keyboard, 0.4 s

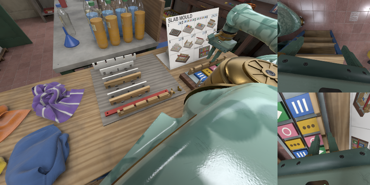R 432 379 526, 1 100 0, -43 1 90, 24. L -474 296 -424, -1 100 1, -98 -1 -22, 110. Base. Head -48 54. Camera 1309, 0 81 59, 100 0 0

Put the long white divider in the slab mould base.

R> a87 r16 s16 e2
